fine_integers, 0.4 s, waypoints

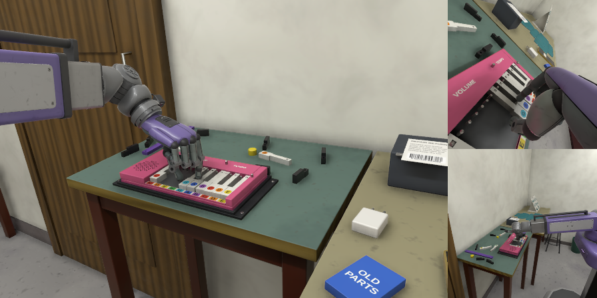R 584 -86 902, -6 -15 -99, -4 -99 15, 12, tips 13 23 122, 21 65 122, 7 34 78, -8 30 71, -17 31 63. Base. Camera 31 -453 1214, 83 42 -37, 43 -90 -7
58382,-8593,90221,29923,-668,-823,1186,1335,2263,12213,2060,6537,12237,665,3361,7770,-814,2956,7083,-1700,3134,6291,0,0,0

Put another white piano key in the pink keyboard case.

62323,-10582,92960,29793,3017,-386,1229,1533,2559,12213,1487,6905,12325,665,3658,8656,-912,3153,7771,-1798,3235,7082,2,1,-1
